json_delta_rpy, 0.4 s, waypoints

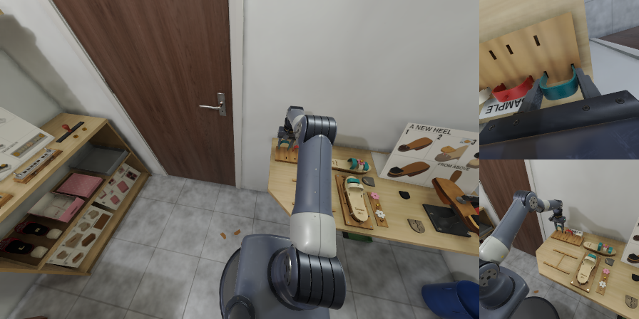R 701 13 58, 0 0 -100, 0 100 0, 57. Base. Camera 16 166 760, 60 10 -79, 17 -99 0

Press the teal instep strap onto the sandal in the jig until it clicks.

{"arm": {"position": {"x": -16.7, "y": -21.6, "z": 73.3}, "rotation": {"roll": -0.1, "pitch": 0.1, "yaw": -0.7}, "grip": 0.43}, "base": {"forward": -0.1, "left": 0.0, "turn_left": 0.0}}
